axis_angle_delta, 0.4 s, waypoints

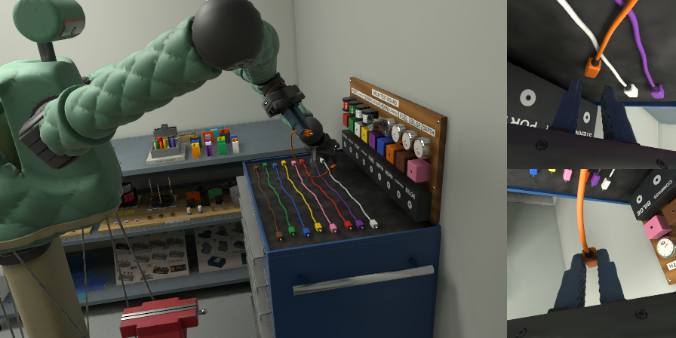R 692 -276 268, 32 -62 -72, 92 39 7, 14. L 901 3 48, 55 42 -72, -61 79 0, 22. Camera 293 -1282 587, 22 90 -37, 96 -28 -10

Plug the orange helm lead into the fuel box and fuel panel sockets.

right position: 0.0 -0.1 0.0; rotation: 0.72 0.40 -0.56 0.1; gripper: 0.0
left position: 1.2 0.7 -2.9; rotation: -0.13 -0.10 -0.99 3.2
